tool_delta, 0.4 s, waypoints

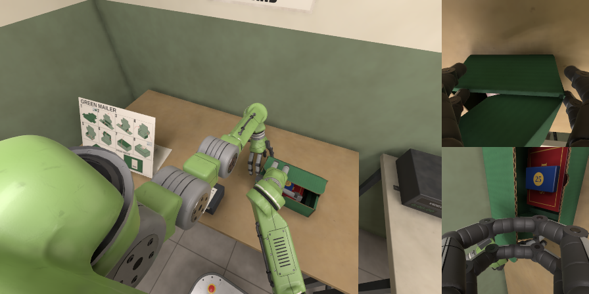R 206 609 375, 39 64 67, -32 77 -55, 0, tips 18 -6 128, 18 3 128, -18 3 128, -18 -6 128. L 188 733 510, 22 93 -29, 58 11 81, 120, tips 18 68 147, 18 -68 146, -18 -70 146, -18 71 146. Base. Camera 814, 0 77 64, 100 0 0

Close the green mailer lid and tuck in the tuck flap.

R500502506500501500501t501509496i500484491m500485492r500517491 L502499509498500501500t500500500i500500500m500512503r500482504 B501501500
